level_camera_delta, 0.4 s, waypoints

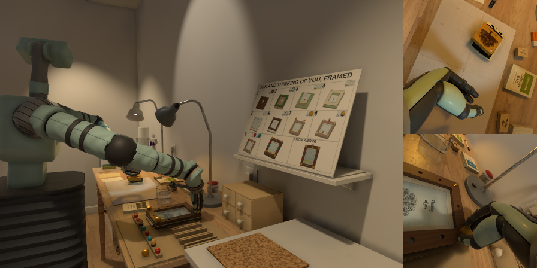R -21 397 995, 1 100 -2, 29 1 96, 15, tips 13 25 105, 18 52 105, 4 53 105. L -357 332 1385, 88 42 23, 47 -85 -24, 13, tips 10 -16 105, 17 -43 105, 3 -42 105. Base. Camera 445, 0 9 100, 100 1 0

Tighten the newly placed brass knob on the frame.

R500500501501565500486t501518494i499490497m500494499 L500501501500500500499t500500500i500501500m500501500 B500500500
